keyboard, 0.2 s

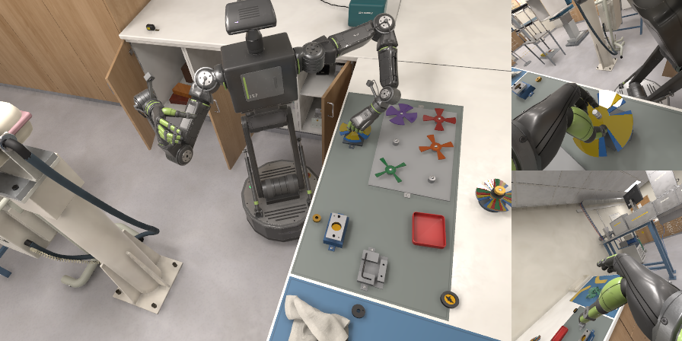R -343 777 794, 94 22 -27, -19 -33 -92, 96, tips 15 -12 123, 21 106 124, 4 106 125, -13 107 122, -28 104 102. L 260 1220 1106, -11 97 23, 90 0 44, 23, tips 14 -20 124, 15 -71 125, 6 -45 63, -10 -43 56, -22 -42 51. Base. Camera 1280, -12 79 60, 99 15 0

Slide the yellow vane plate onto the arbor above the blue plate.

L> f3 x15
